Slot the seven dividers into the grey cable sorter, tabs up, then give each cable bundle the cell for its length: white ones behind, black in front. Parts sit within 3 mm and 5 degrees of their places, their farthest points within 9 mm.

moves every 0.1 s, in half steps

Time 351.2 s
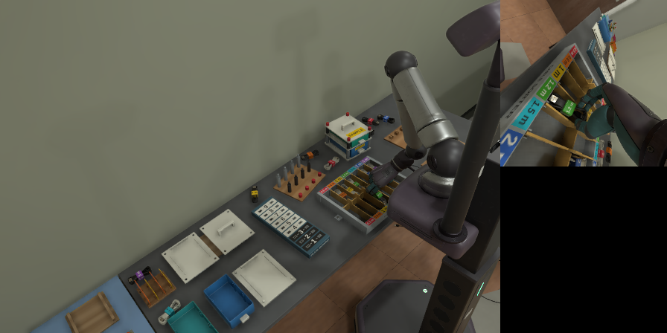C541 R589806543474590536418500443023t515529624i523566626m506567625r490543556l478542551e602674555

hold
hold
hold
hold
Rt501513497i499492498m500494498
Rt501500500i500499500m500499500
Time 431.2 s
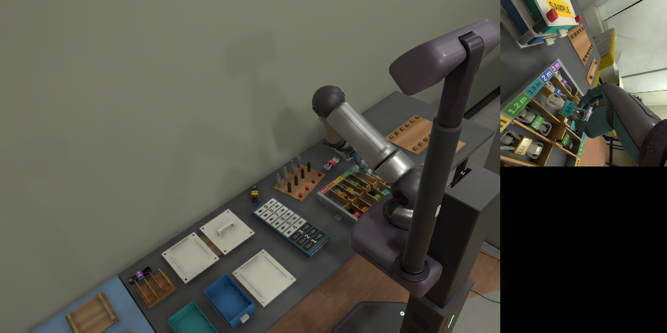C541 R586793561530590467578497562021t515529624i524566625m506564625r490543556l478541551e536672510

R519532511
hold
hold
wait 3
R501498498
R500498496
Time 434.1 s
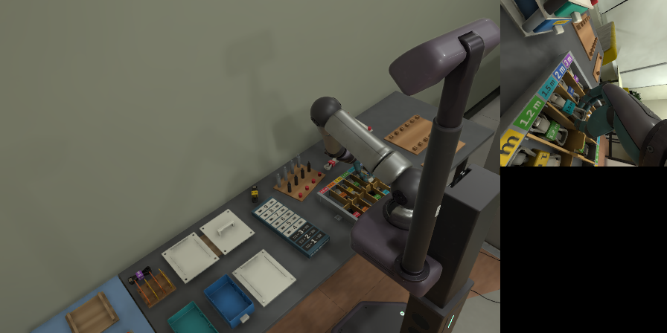C541 R587807562531589466580495559023t515528624i524566625m506565626r490543556l478541551e535686517

Rt500497500i500503500m500503500
Rt500496500i500505500m500505500
Rt500484500i500517500m500514500r500498504l500500503
Rt500474500i500521501m500526500r500499503l500499503
Rt500470500i500529500m500533500r500498507l501498506
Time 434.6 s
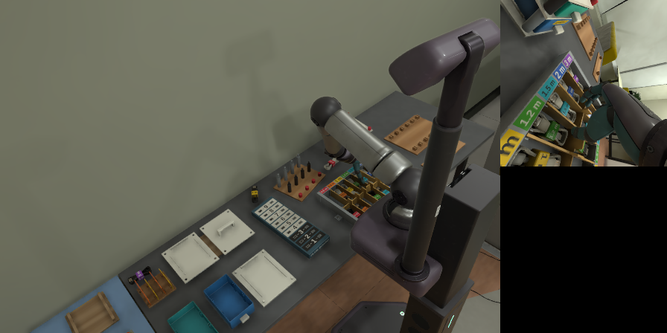C541 R587807562531589466580495559064t515507625i524586626m506586626r490542559l478541554e535686517

Rt500478499i500521499m500525499r500499504
Rt500498500i500504499m500493499r500499506l501499505
R501482498501500503500t500510499i500491499m500490499
R501462498505498504500t500511500m500489500
R484442501506490505500t500508499i500492499m500488500
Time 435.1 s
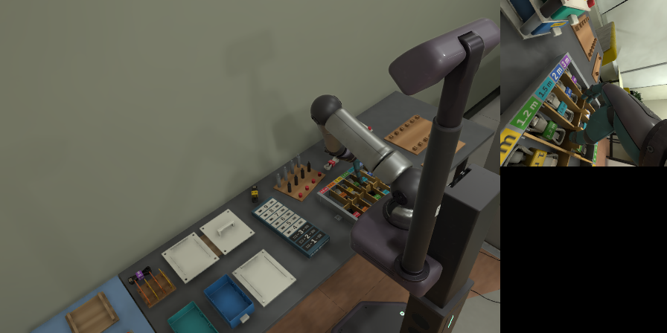C541 R587804562530590467580495559072t515504625i524592625m506590626r490541566l479539560e535684516

R461436503509478504500t500511500i500488500m500488500
R437446507509466504500t500512500i500487501m500488500
R420464508510458503500t500511500i500488500m500495500
R412480508507452504500t500509500i500495500m500495500
R409486509507450504500t500502500i500495500
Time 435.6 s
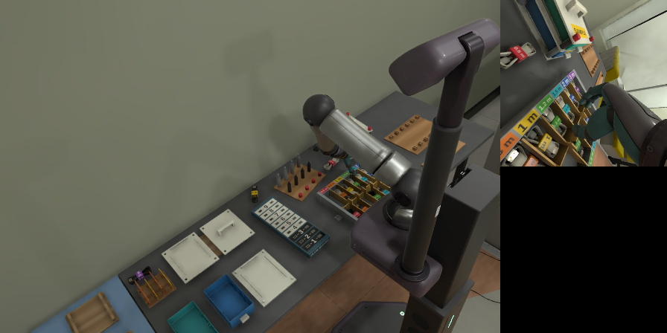C541 R574795564534592480564493577042t515519625i524576626m506575626r490541566l479539560e528675505

R409490509507450504500t500503500i500497500
R409490509508450506500t500504499i500496499m500497499
R409492509508450506500t500502500i500499500m500499500
R411490510507450508500
R411492510507450508500m500501500
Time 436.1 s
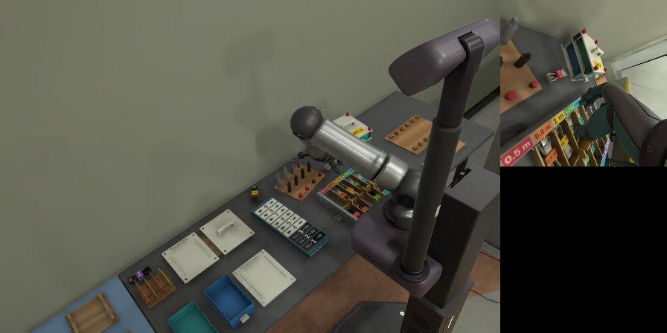C541 R555794567535594497534491593037t515521624i524573626m506573625r490541566l479539560e518676492

R411490510507450508500
R412490508505450507500
R412490508505450507500
R414492507505450509500
R417492506505450509500
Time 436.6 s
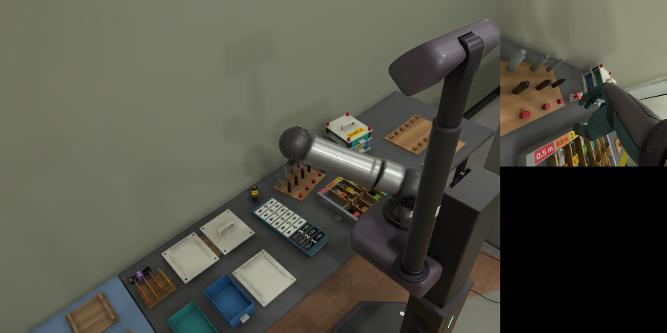C541 R538792570529595511502488599038t515520625i524573626m506573625r490541566l479539560e508683477

R419490503504450511500e453590415
R421490502504450511500e459596420
R422490500502448510500e467594431
R421490502502448510500e477584447
R421490502502448510500e486572469
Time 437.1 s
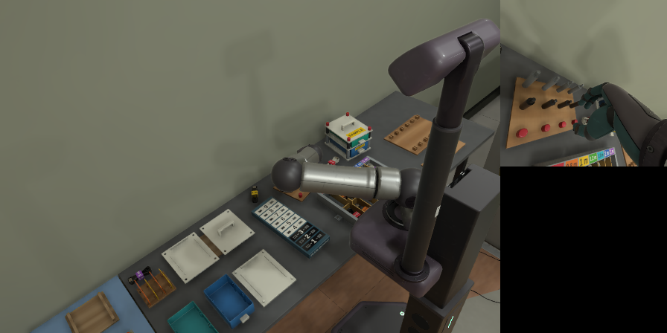C541 R521791571517596520469486594038t515520625i524573626m506573625r490541566l479539560e501700463

R421490502501450512500e492558480
R423490503501450512500e495546491
R423490503499450511500e498536504
R423490503499450511500
R425490503497450510500
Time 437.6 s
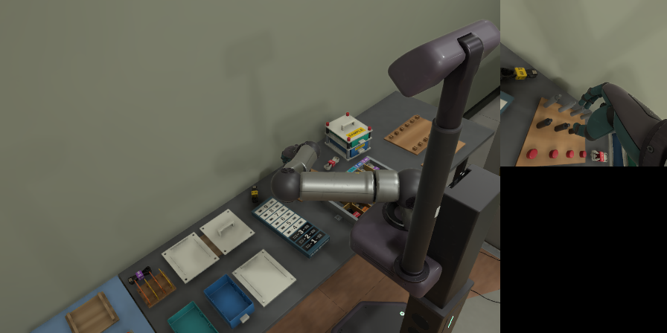C541 R505789571503597524440483578038t515520625i524573626m506573625r490541566l479539560e500708462

R426492502497450510500
R426490502497448510500e507512541
R426492502496450509500e508514544
R427494500496450509500
R429496499496450509500
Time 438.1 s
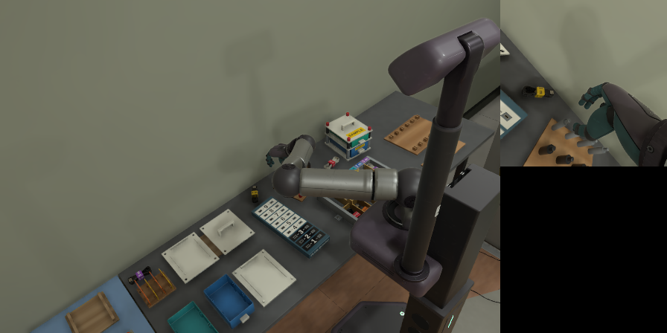C541 R489788571490598520418481554038t515520625i524573626m506573625r490541566l479539560e501711468

R430496497495450511500
R430498497493450510500
R430502497492450507500e519518562
R431514495492450507500e521526561
R434528494492450507500e525540563
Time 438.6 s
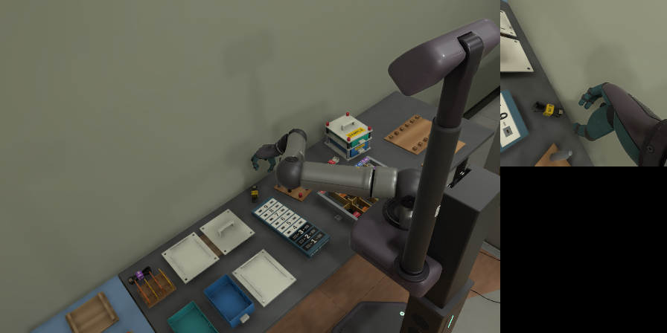C541 R474789571480597510406478525038t515520625i524573626m506573625r490541566l479539560e504713479

R438550494493454505500
R445568493493458505500
R462570495496470505500
R479560497
R492538498
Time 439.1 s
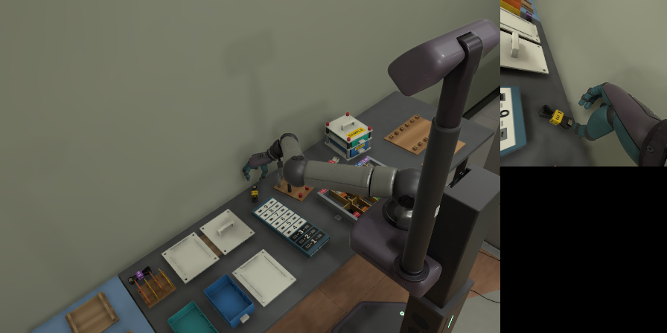C541 R465801570476597502403476504038t515520625i524573626m506573625r490541566l479539560e509722490

hold
hold
R503502499
hold
hold
hold
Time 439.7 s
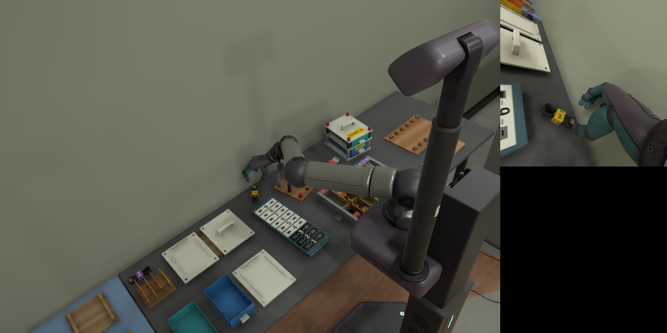C541 R465803570476597502403476504038t515520625i524573626m506573625r490541566l479539560e510724491

hold
hold
R504498500
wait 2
R501512503500496500500
R498528504498492499500
R498548504498492499500
R501558503498492499500
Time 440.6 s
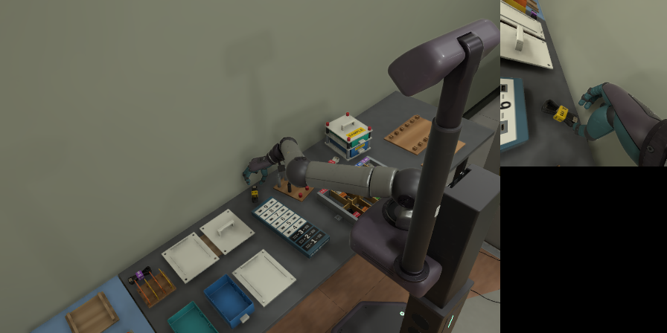C541 R465808570476597500403476501038t515520625i524573626m506573625r490541566l479539560e512727494

R502554501
R502544501
R501526498
R503514499
hold
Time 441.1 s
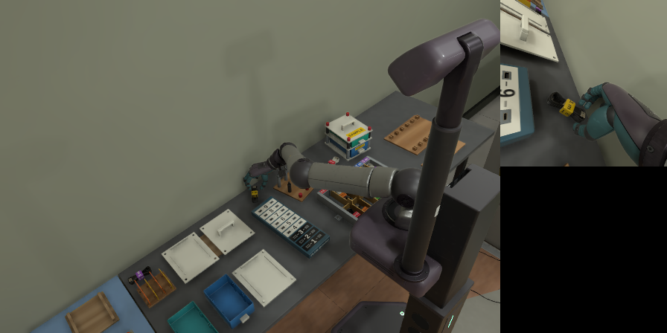C541 R465815570476597499403476499038t515520625i524573626m506573625r490541566l479539560e515732497

hold
hold
hold
Rt500512500i500488500m500489500
Rm500488500
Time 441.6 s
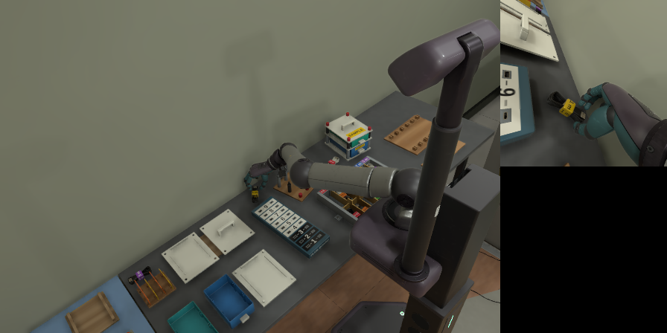C541 R465815570476597499403476499027t515525625i524568626m506568625r490541566l479539560e515732497

Rt500503499i500498499m500498500
Rt501509497i499497498m500500498r500500499l500500499
Rt502520493i498492496m499495496r500500497l500500497
Rt503528490i498486496m499489495l501500497
R503488499t503525491i498486496r500500497
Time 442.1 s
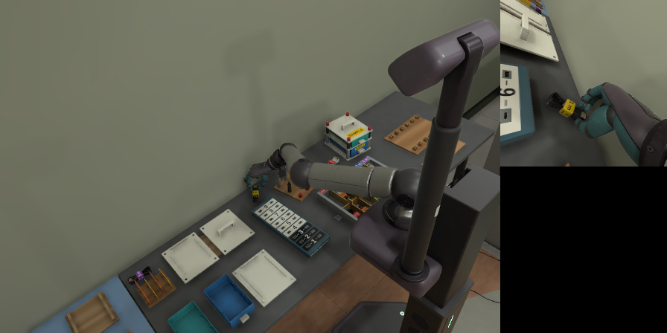C541 R465815570476597499403476499022t515529623i524567625m506567624r490541563l479539557e515732497

R503470499i498485496m500489496r500500497l501501497
R500442500t503521493i498487496m500491497e486474487
R500410500t503516495i499490497m500493498r500500497
R513392495502506501500t503517495r500501497l500500498
R533390487503518499500l500500498
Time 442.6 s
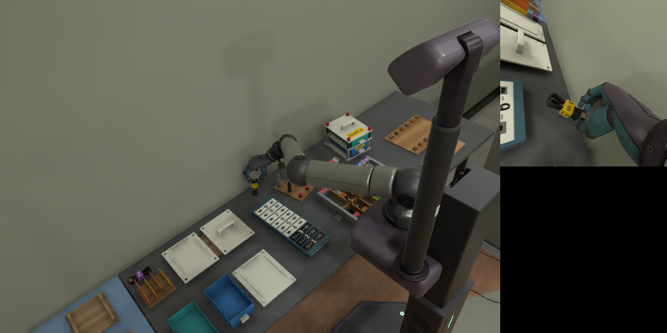C541 R465802570476597500403476500023t514529624i524567625m506566624r490541559l479540553e511725494

R555406478505532498500r500501497l500500498
R570430470505542498500t503519494i498489497l500501498e454442407
R581452466506546496500t503522493i498488497m500492497r500501498
R586466466506548496500t504525492i498487497m500490497l500501499
R587472467507550495500t504526491i498486496r500502499
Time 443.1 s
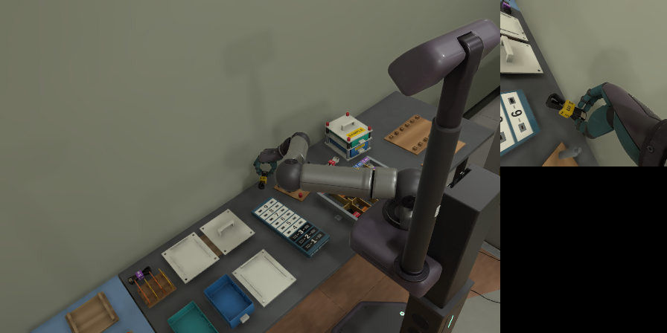C541 R479790565479597511406477527022t515529624i524567625m506566624r490542556l478541551e503714477

R586476466507550495500l500501500
R586480466508550493500t504525491m499489496e483476416
R586484466506550492500e488482421
R586490466506550492500e490486420
R585494468505550494500e493486423
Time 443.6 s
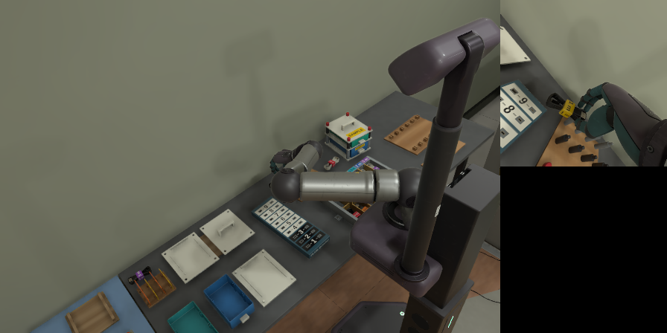C541 R495786559489597521420479556022t514529624i524567625m506566624r490544556l478542551e499708461

R585496468505550494500e496486427
R585498468504550491500e499486433
R585498468504550491500e501484434
R585498468503550490500t504523492i498487496m500491497e503482439
R585498468503550490500t504520493i498488496m500493497e505478444
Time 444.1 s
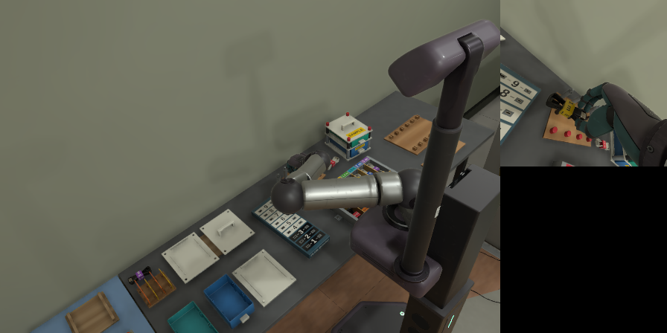C541 R512786553502597525442481579022t515529624i524567625m506566624r490544556l478542551e499705447

R584498470503550490500t504523492i498487496m500491497e507472454
R584500470503550490500t503521493i498488496m500492497
R584500470502550492500t503518494i498489497m500494498
R584500470500550491500t503520493m500493497
R583498471500550491500t503519494m500493498
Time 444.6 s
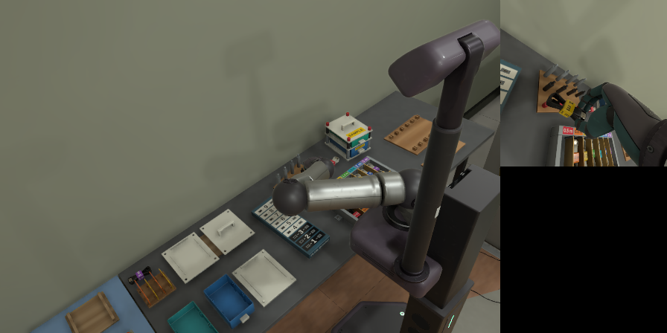C541 R529786547516596523470482594023t515529624i523567625m506566624r490544556l478542551e500699440

R583498471498550490500t503522492i499488496m500492497
R583498471498550490500t503524492i498486496m500491497
R585498472498550490500t504526490m500490496
R585500472498550490500t503522492i498487496m500492497
R586500470498550490500t503519494i499488497m500493498
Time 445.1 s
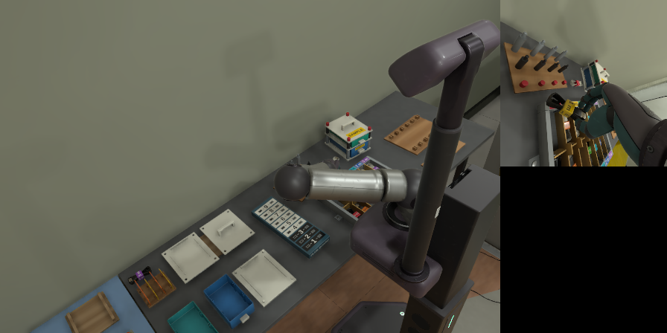C541 R545786541529595515503484599022t515529624i523567625m506566624r490544556l478542551e503688443

R586500470495550491500t503517495i499489497m500494498
R585500472495552491500
R585500472495552493500
R585498472495550493500
R586498473495550493500e521458575
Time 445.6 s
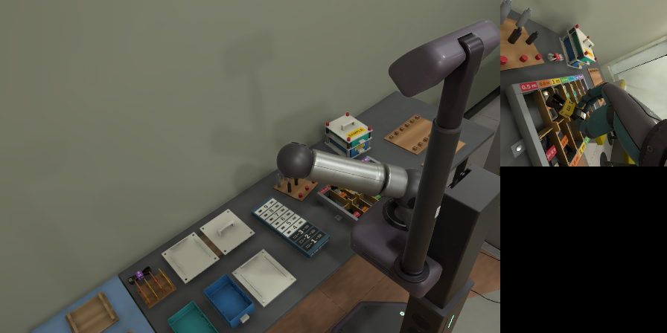C541 R562786535536593500535486593023t515528624i524567625m506566625r490544556l478542551e506678454

R586498473493550492500
R586500475493550492500
R586500475492550494500
R586502473492550494500
R584512474493548496500
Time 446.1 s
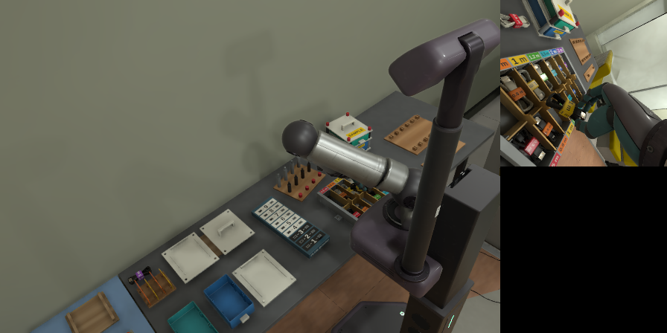C541 R578786530538591483564488576023t515528624i524567625m506566625r490544556l478542551e511672470

R578534476493544496500
R561548481495534497500
R539552488496522498500
R521540494
R508524497
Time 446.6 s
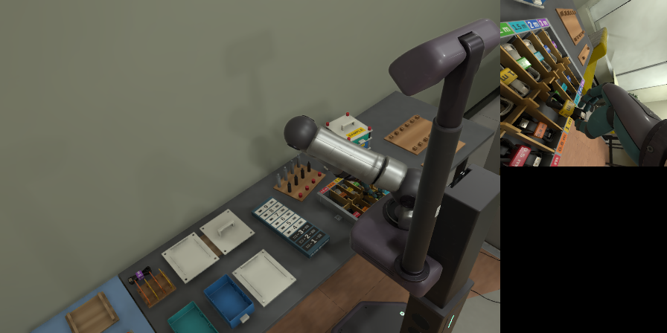C541 R587794526535590474576489563023t515528624i524567625m506566625r490544556l478542551e512678483

hold
R503504499
hold
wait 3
R502510501499498502500
R502520501497498501500
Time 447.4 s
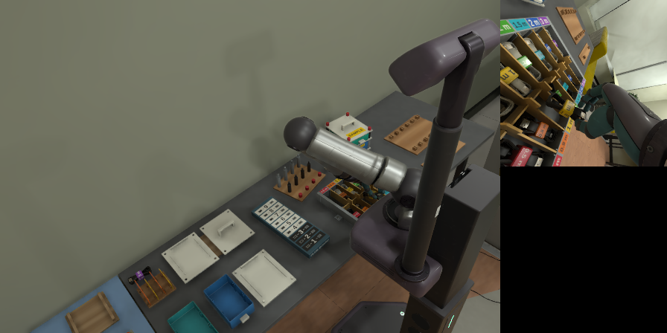C541 R587796526535590474576489563023t515528624i524567625m506566625r490544556l478542551e512680484

R502530501
R502536501497498501500
R502538501
R503540499
R503536499
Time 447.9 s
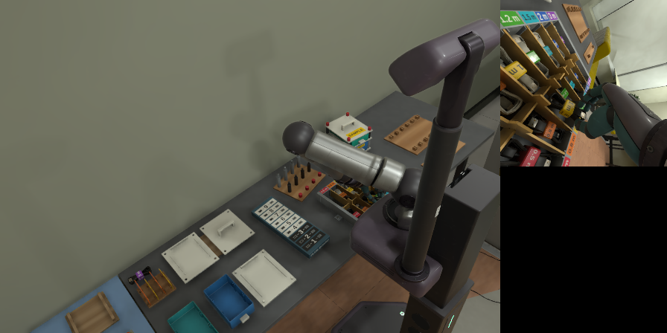C541 R587802527535590473576490564023t515528624i524567625m506566625r490544556l478542551e511686487

R503532499
R503520499
hold
hold
hold
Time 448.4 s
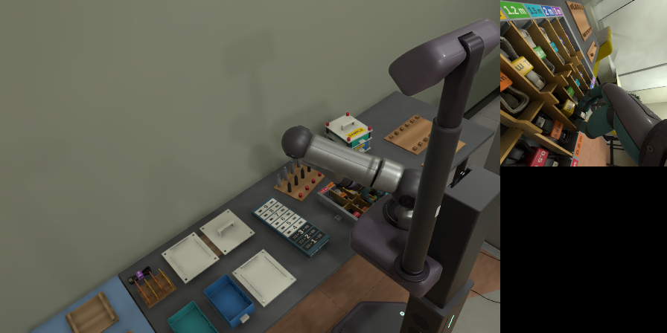C541 R587807526535590473576490565023t515528624i524567625m506566625r490544556l478542551e510690488

hold
hold
R502500501
R502502501
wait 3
Rt502513496i499492498m500495498
Rt501505499i500497499m500498499
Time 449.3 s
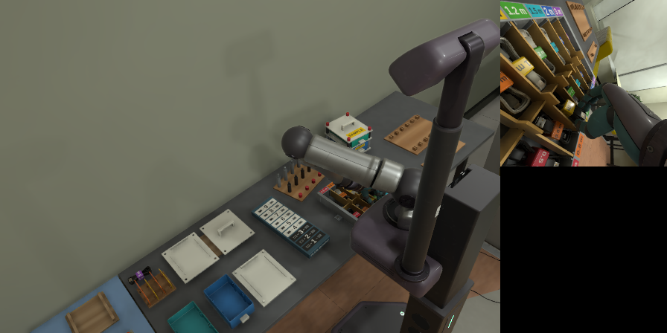C541 R587807527535590473576490565023t515528624i524567625m506566625r490544556l478542551e510691488

Rt500499500i500501500m500501500
Rt500497500i500503500m500503500
Rt500495500i500505500m500505500
Rt500482500i500514500m500513500r500498504l501498503
Rt501469500i499523501m500526501r500499503l500499503
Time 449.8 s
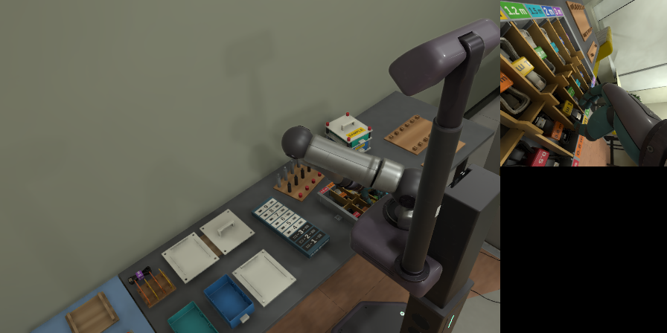C541 R587807527535590473576490565044t515517624i524577626m506576625r490542558l478541553e510691488

Rt501457496i499529500m500531500r500498507l500499504
Rt501476498m500524500r500499504l500499502
R503496499t500501500i500502499m500492499r500498506l501498506
R503480499504500502500t500518502i500490500m500488500
R498462499506498505500t500517502i500490500m500489500
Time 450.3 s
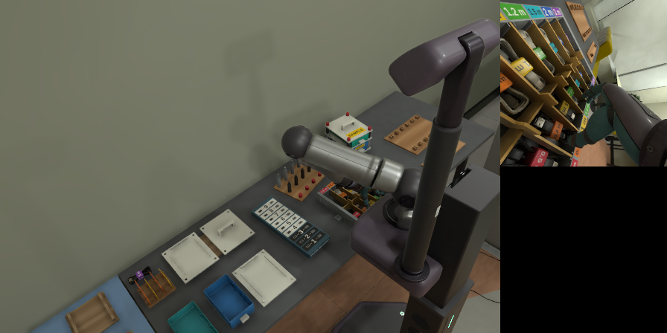C541 R587806527534590473576490565076t515500625i523593626m506589625r490540565l479539559e510690488

R471448499507490508500t500513500i500491499m500488500
R437444496505480509500t500510500i500490500m500488500
R400456496503468512500t499509500i500490500m500488500e495434415
R374474494502460514500t500510500i500489500m500495500e492446407
R360488494501456516500t500499500i500498500m500499500
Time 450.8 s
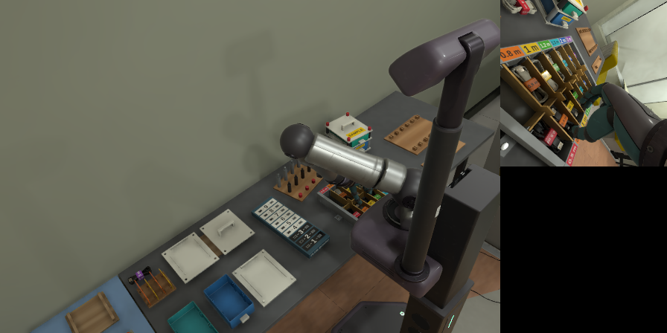C541 R571797527531593482564493576046t515516625i523578626m506576626r490540566l479539560e509679475

R355496496499454515500t500505499i500497499m500495499l500500499
R358500495499456515500t500502500i500496500m500497500
R367500495497458514500t500504500
R393500497498466513500t500504500i500499500m500498500
R423500498497476510500t501515497i500494499m500493498r500501498l500501499
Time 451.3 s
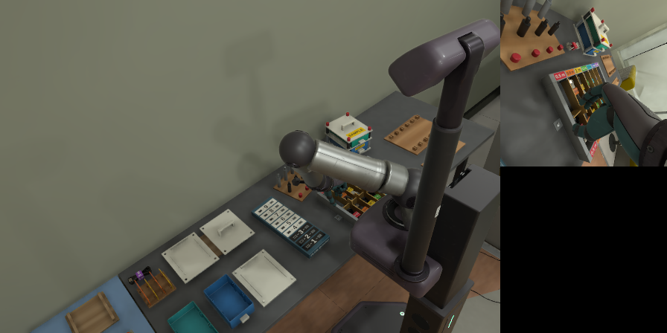C541 R545797526527596489541499591038t515520624i523574625m506572625r490540566l479539559e508674460

R454500498499486506500t500504499i500497499m500498499r500501500l500501500
R478500500t500498500i501500500m500503500r500500501l500500501
Rm500505501
Ri500502501
hold
hold
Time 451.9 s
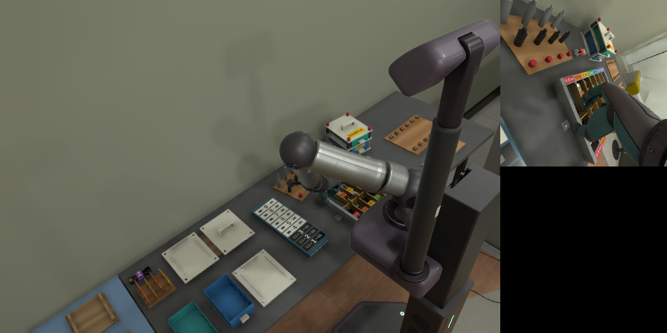C541 R541798526525596490537500593037t515521624i524573626m506573625r490540566l478539560e508673458

B500501500
B501507500
B502516500
B504525500
B505533500
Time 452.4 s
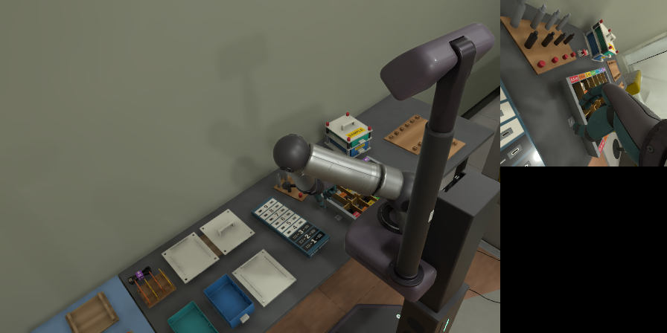C541 R534798523525596490537500593037t515521624i523573626m506573625r490540566l478539560e503673455

B506541500
B507548500
B508553500
B508558499
B509561499
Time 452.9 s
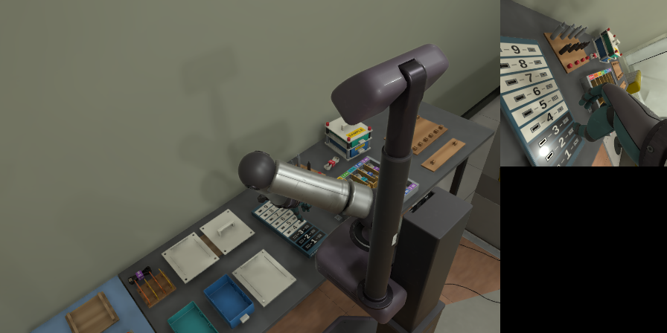C541 R510798508525596490537500593037t515521624i523573626m506573625r490540566l478539560e480673442

B510564500
B510566500
B510567500
B509565500
B509563500
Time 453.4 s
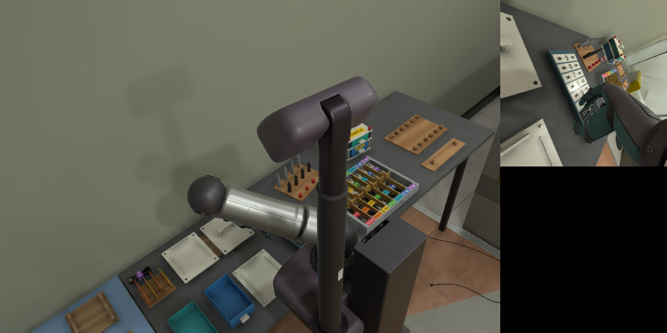C541 R479798489525596490537500593037t515521624i523573626m506573625r490540566l478539560e450673423

B509560499
B508556499
B507550500
B507544500
B506537500
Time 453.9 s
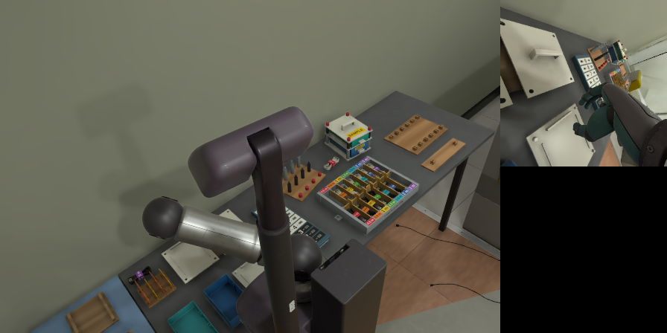C541 R455798475525596490537500593037t515521624i523573626m506573625r490540566l478539560e424673408

B504529500
B503521500
B502513500
hold
hold
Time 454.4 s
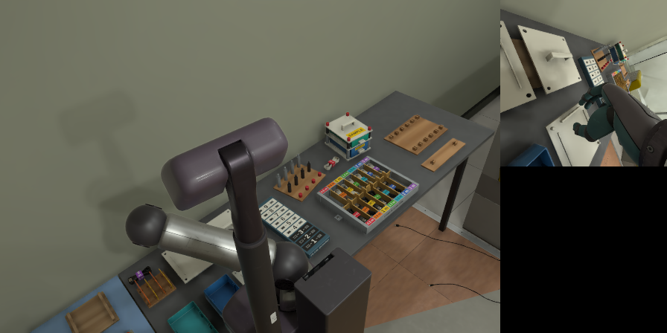C541 R448798471525596490537500593037t515521624i523573626m506573625r490540566l478539560e416673403

hold
hold
hold
R485498499499494502500
R464496500498488504500
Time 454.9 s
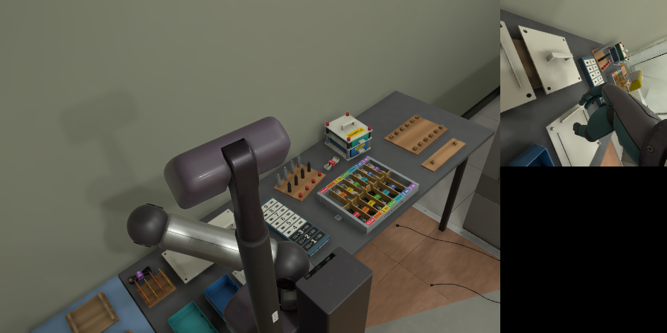C541 R447798471525596490536500593037t515521624i523573626m506573625r490540566l478539560e416673403

R429496499498478508500
R400496500497468512500
R377496500496462513500
R369496501493458514500
R364496501493456514500
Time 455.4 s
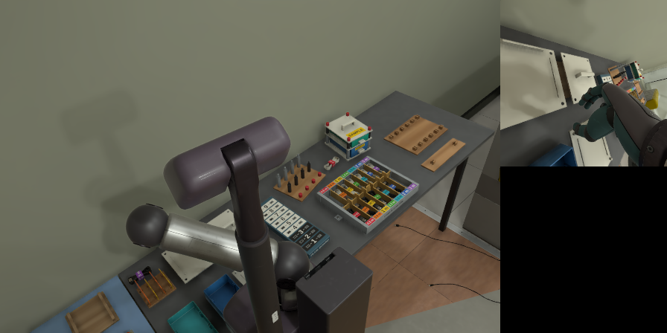C541 R426797471520598492514505599037t515521624i523573626m506573625r490540566l478539560e417670400

R362496500491456514500
R362494500491456514500
R362494500489456513500
R361494501489456513500
R361496501489456513500
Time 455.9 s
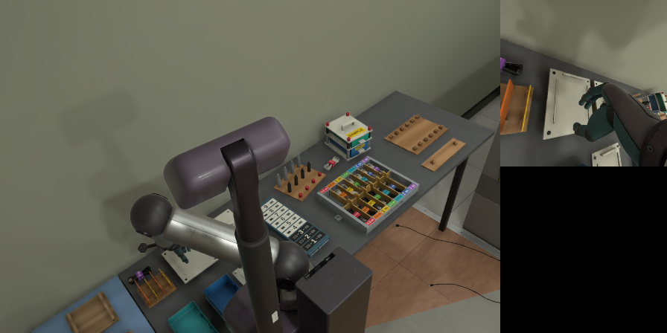C541 R398797471515598491484512598037t515521624i523573626m506573625r490540566l478539560e419668406

R361496501490456511500
R361494501488456510500
R361496501487456509500e521514599
R363496502487456509500e522526606
R371504504487460509500
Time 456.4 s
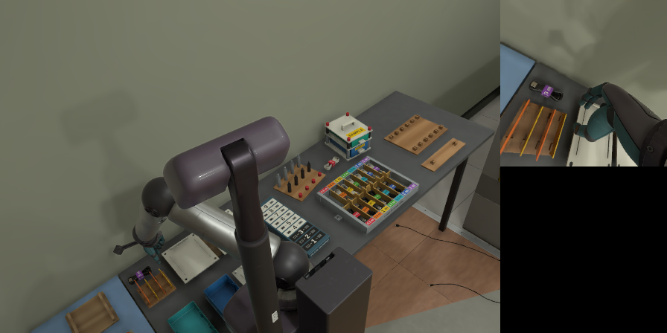C541 R371797471513598486455518587037t515521624i523573626m506573625r490540566l478539560e422669422

R385512504488464507500
R418522504491474505500
R452528503496484505500
R479522501
hold
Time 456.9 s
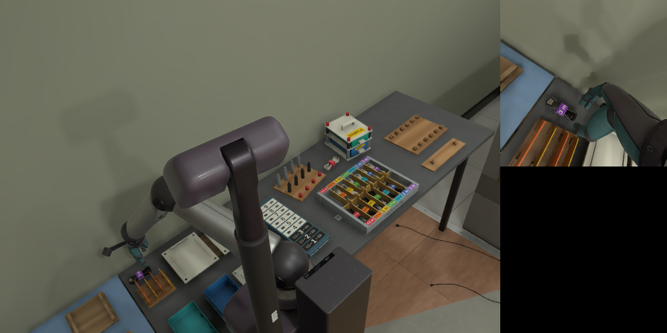C541 R357801472513598484442521579037t515521624i523573626m506573625r490540566l478539560e423678434

hold
hold
R504500500
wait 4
R503496499
hold
hold
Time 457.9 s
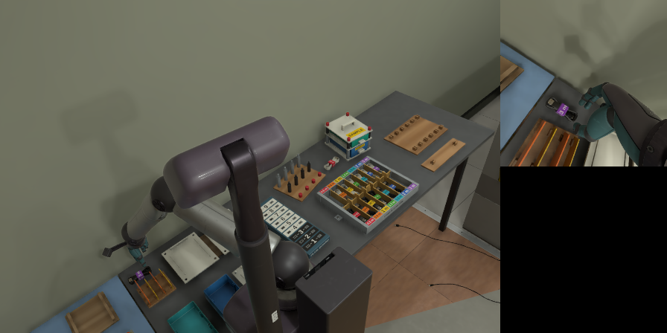C541 R357801471512598484442520579037t515521624i523573626m506573625r490540566l478539560e422679434

hold
R504516502
R505534503498502499500
R506554505
R505564504
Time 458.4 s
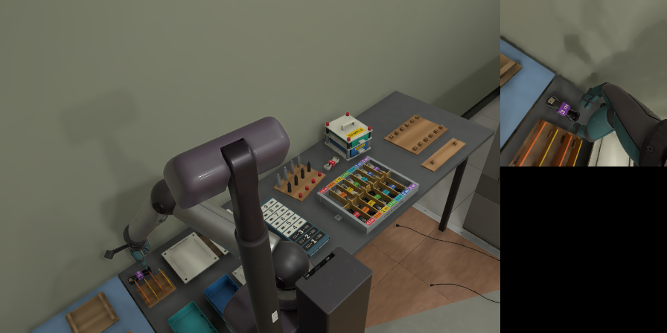C541 R357807472513598483443521579037t515521624i523573626m506573625r490540566l478539560e421682434

R504560502
R503550499
R503532499
hold
hold
